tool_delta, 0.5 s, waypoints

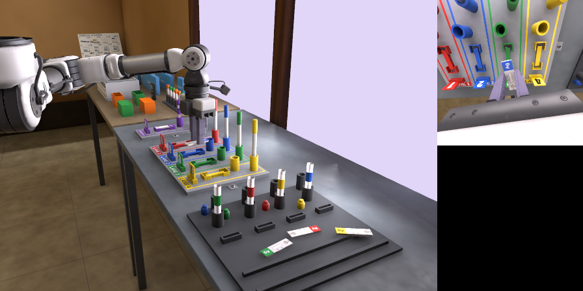R -62 341 925, -1 100 -3, 60 -2 -80, 19. Base. Camera 1239, 0 36 93, 100 1 0

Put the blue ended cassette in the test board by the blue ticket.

R537419538501503522497 B500500500
